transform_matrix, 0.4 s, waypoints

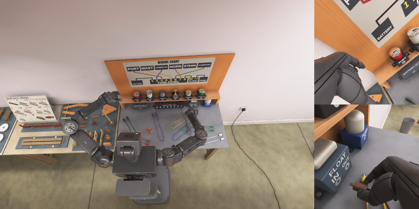R 604 -478 46, 54 22 -81, 0 -96 -26, 2, tips 13 29 104, 13 51 105, 6 37 53, -8 36 47, -18 35 43. L 532 168 431, 0 0 -100, -100 0 0, 60, tips 13 11 103, 13 -88 104, 5 -37 63, -8 -34 55, -18 -32 50. Base. Camera -168 -207 1538, 50 5 -87, -1 -100 -6
right matrix: 0.841 0.000 0.541 0.604 -0.143 -0.964 0.223 -0.478 0.522 -0.265 -0.811 0.046; gripper: 0.002; thumb: 0.013 0.029 0.104; index: 0.013 0.051 0.105; middle: 0.006 0.037 0.053; ring: -0.008 0.036 0.047; little: -0.018 0.035 0.043
left matrix: 0.001 -1.000 -0.003 0.532 -1.000 -0.001 0.001 0.168 -0.001 0.003 -1.000 0.431; gripper: 0.060; thumb: 0.013 0.011 0.103; index: 0.013 -0.088 0.104; middle: 0.005 -0.037 0.063; ring: -0.008 -0.034 0.055; little: -0.018 -0.032 0.050
base: 0.000 0.000 0.000

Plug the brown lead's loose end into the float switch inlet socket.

right matrix: 0.839 -0.005 0.545 0.619 -0.145 -0.966 0.214 -0.478 0.525 -0.258 -0.811 0.038; gripper: 0.001; thumb: 0.014 0.038 0.101; index: 0.015 0.042 0.102; middle: 0.006 0.037 0.054; little: -0.018 0.035 0.044
left matrix: 0.001 -1.000 -0.002 0.531 -1.000 -0.001 0.000 0.168 0.000 0.002 -1.000 0.431; thumb: 0.013 0.010 0.103; index: 0.013 -0.089 0.104; middle: 0.005 -0.036 0.063; ring: -0.009 -0.034 0.055
